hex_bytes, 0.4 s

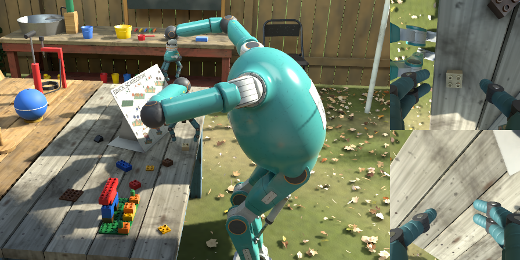R -122 737 2222, -1 100 0, -76 -1 -65, 54, tips 0 -36 146, 12 35 147, -12 35 146. L -42 823 1653, 5 100 0, -100 5 0, 74, tips 0 46 146, 12 -45 146, -12 -45 147. Base. Camera 887, 0 43 90, 100 0 0

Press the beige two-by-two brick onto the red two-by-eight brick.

80080080080080080093680080080080080080080080080073A7A28AE7FA80E7E5697800800800800800800800800800800800800
